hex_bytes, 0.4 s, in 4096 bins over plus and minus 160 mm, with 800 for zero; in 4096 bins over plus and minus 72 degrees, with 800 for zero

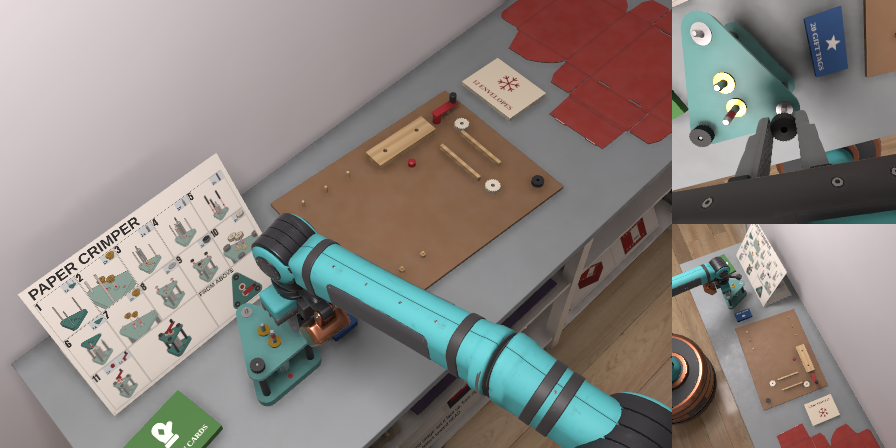R -143 1237 664, 0 100 0, 80 0 60, 24. Camera 1403, -6 82 57, 100 7 0

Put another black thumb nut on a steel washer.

8027F9880800800800CE1
